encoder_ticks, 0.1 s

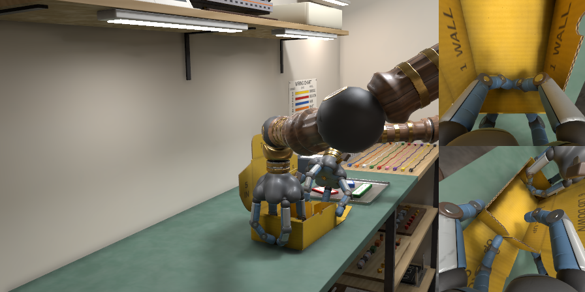R joints 55 45 -88 84 91 -62 20, 695 -90 50, 8 77 -64, 100 -8 2, 149, tips 0 -87 179, 50 0 179, 1 82 180, -38 -7 181. L joints 35 62 -96 85 62 -83 95, 700 129 22, 0 0 -100, -75 -66 0, 12, tips 0 12 172, 11 1 171, -2 -20 171, -20 -1 172. Torso joints 478. Base. Camera 201 1202 472, 52 -84 -17, -85 -53 -3
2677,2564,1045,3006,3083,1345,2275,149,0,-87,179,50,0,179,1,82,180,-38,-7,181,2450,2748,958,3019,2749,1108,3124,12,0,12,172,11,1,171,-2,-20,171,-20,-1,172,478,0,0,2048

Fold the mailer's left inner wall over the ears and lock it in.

2649,2555,1051,2998,3075,1362,2283,147,0,-86,179,50,0,179,1,81,178,-50,-4,183,2478,2754,948,3024,2756,1114,3103,0,0,8,170,4,-2,166,4,-17,169,-15,5,169,479,0,0,2048
